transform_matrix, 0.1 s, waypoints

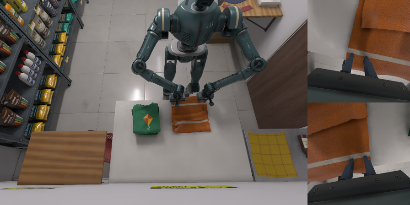R 421 -113 16, 0 0 -100, 5 -100 0, 30. L 410 89 16, 0 1 -100, 5 -100 -1, 30. Base. Camera 920 -268 1182, -40 -1 -92, 1 100 -2
right matrix: 0.999 0.050 0.003 0.421 0.050 -0.999 -0.001 -0.113 0.003 0.001 -1.000 0.016; gripper: 0.030
left matrix: 0.999 0.052 0.000 0.410 0.052 -0.999 0.007 0.089 0.000 -0.007 -1.000 0.016; gripper: 0.030
base: 0.000 0.000 0.000

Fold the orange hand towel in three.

right matrix: 1.000 0.007 0.000 0.410 0.007 -1.000 -0.005 -0.107 0.000 0.005 -1.000 0.014
left matrix: 1.000 0.030 -0.001 0.407 0.030 -1.000 0.008 0.096 0.000 -0.008 -1.000 0.015
base: -0.001 0.001 0.000
